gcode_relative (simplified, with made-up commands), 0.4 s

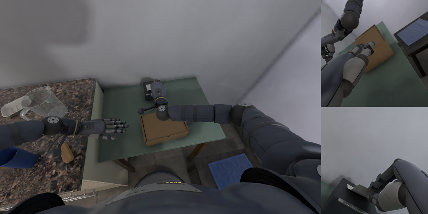R 619 -19 126, 71 6 -70, 70 6 71, 0, tips 15 39 124, 21 50 125, 4 52 125, -13 46 121, -28 49 110. L 358 217 93, -1 -26 -96, -15 95 -26, 30, tips 56 -104 74, 27 -144 96, 4 -154 102, -18 -145 97, -39 -120 89. Base. Head -6 56. Camera 121 -7 669, 56 -6 -83, -11 -99 0

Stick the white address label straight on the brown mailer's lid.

T1 G91 G1 X16.4 Y1.4 Z53.4 A0.0 B0.5 C1.4 S0.0
T1 M100 (middle) -0.2 -1.5 -0.8
T2 G91 G1 X0.0 Y0.0 Z0.0 A0.0 B0.0 C0.0 S30.2
